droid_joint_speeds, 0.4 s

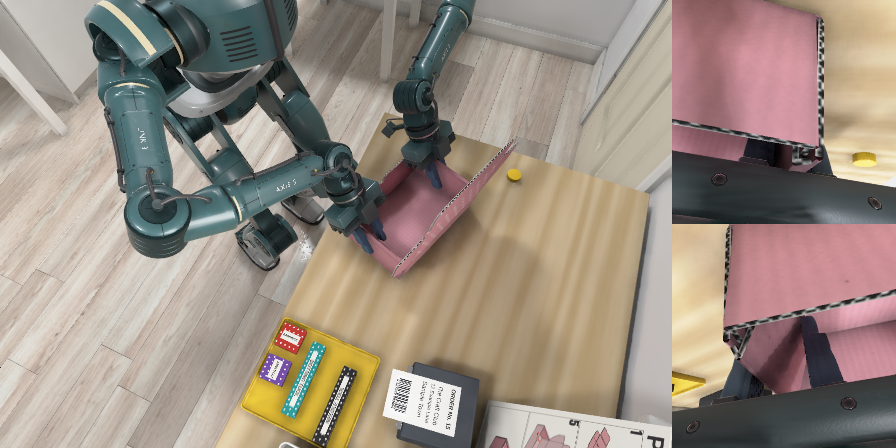R joints 85 34 -106 112 47 -72 92, 490 -105 43, 51 0 -86, 3 100 1, 28. L joints 73 36 -95 109 43 -74 80, 497 111 24, 49 -2 -87, 4 100 0, 13. Torso joints 297. Base. Camera 723 -426 865, -34 32 -88, 74 67 -4

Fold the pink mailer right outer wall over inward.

[-0.01, 0.07, -0.01, 0.04, -0.03, 0.02, -0.01, 0.92, 0.11, 0.02, 0.09, 0.08, 0.17, -0.13, -0.05, 0.76, 0.000, 0.000, 0.000, 0.000]
